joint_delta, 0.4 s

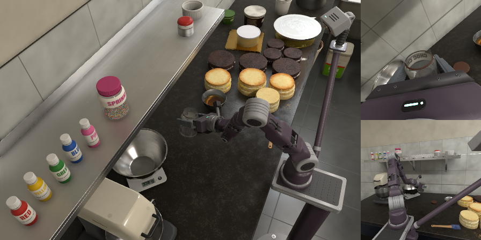R joints -34 33 -29 135 18 -45 31, 605 -40 1070, 88 -21 -42, -35 -88 -31, 79. Camera 174 739 2071, 34 -57 -75, -89 -45 -6

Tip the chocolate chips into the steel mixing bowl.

R485467568467408499545493
